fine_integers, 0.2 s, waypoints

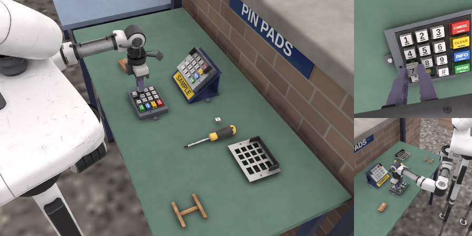R 597 275 61, 0 0 -100, -26 -97 0, 17. Base. Camera 107 -564 913, 43 53 -73, 78 -62 1
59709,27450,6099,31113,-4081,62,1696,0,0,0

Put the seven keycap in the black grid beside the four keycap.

59630,27512,4899,31113,-4092,65,1104,-18,16,-1
